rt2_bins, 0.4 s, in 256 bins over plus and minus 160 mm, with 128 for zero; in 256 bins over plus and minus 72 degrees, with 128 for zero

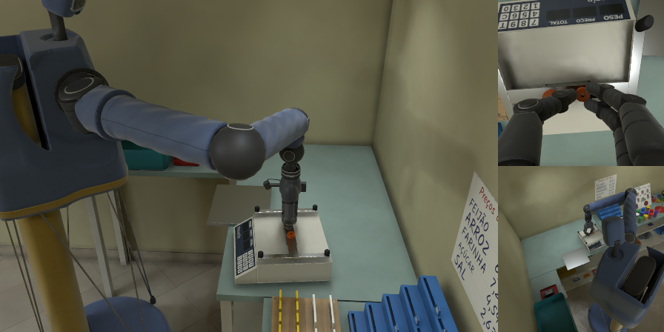R 603 -484 126, 1 0 -100, 54 84 0, 12, tips 0 -18 175, 15 17 177, -15 16 176. Base. Camera -78 -1553 1048, 39 78 -49, 89 -45 -1

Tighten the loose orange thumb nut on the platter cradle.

0 127 129 128 128 128 56 255 128 128 128 128 128 128 128 128 128 128 128 128
